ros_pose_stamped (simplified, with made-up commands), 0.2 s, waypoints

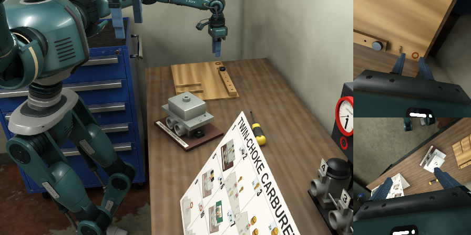R 389 -148 411, 0 0 -100, 0 100 0, 110. L 492 528 75, -1 0 -100, -46 89 1, 36. Base. Camera 738 -925 674, -25 80 -54, 96 26 -5
right_pose: {position: {x: 0.3893, y: -0.1475, z: 0.4109}, orientation: {x: 0.000, y: 1.000, z: 0.000, w: 0.000}}
right_gripper: {position: 0.1100}
left_pose: {position: {x: 0.4916, y: 0.5280, z: 0.0748}, orientation: {x: 0.237, y: -0.971, z: -0.001, w: 0.006}}
left_gripper: {position: 0.0355}
base: {forward: 0.0000, left: 0.0000, turn_left: 0.000}

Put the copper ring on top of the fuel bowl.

right_pose: {position: {x: 0.3895, y: -0.1475, z: 0.4108}, orientation: {x: 0.000, y: 1.000, z: 0.000, w: 0.000}}
left_pose: {position: {x: 0.4946, y: 0.5459, z: 0.0547}, orientation: {x: 0.263, y: -0.965, z: -0.006, w: 0.002}}
base: {forward: 0.0000, left: -0.0001, turn_left: 0.000}
